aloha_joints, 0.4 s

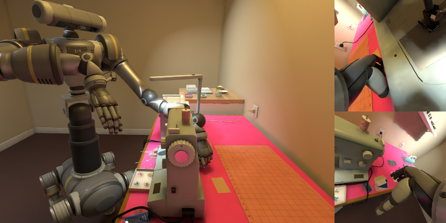R joints 88 34 -87 105 -132 79 -106, 594 -65 1049, 0 0 -100, 100 0 0, 81, tips 13 -10 103, 18 89 104, 3 90 105, -11 90 102, -24 88 86. L joints 41 18 -2 44 37 -58 -54, 645 326 765, -5 14 -99, -83 55 12, 18, tips 14 -18 91, 14 -61 91, 5 -36 62, -8 -34 55, -18 -32 50. Torso joints 287. Camera 1102 -279 1246, -72 63 -29, 66 75 -1
[0.722, 0.317, -0.042, 0.776, 0.649, -1.013, -0.943, 0.22, 0.014, -0.018, 0.091, 0.014, -0.061, 0.091, 0.005, -0.036, 0.062, -0.008, -0.034, 0.055, -0.018, -0.032, 0.050, 1.531, 0.598, -1.518, 1.836, -2.300, 1.376, -1.847, 1.00, 0.013, -0.010, 0.103, 0.018, 0.089, 0.104, 0.003, 0.090, 0.105, -0.011, 0.090, 0.102, -0.024, 0.088, 0.086, 0.287]

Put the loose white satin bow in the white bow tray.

[0.743, 0.302, -0.020, 0.668, 0.694, -0.969, -0.993, 0.23, 0.014, -0.018, 0.091, 0.013, -0.060, 0.091, 0.005, -0.036, 0.063, -0.009, -0.034, 0.056, -0.018, -0.032, 0.049, 1.531, 0.598, -1.519, 1.835, -2.300, 1.376, -1.848, 1.00, 0.013, -0.010, 0.103, 0.018, 0.089, 0.104, 0.003, 0.090, 0.105, -0.011, 0.090, 0.102, -0.024, 0.088, 0.086, 0.287]
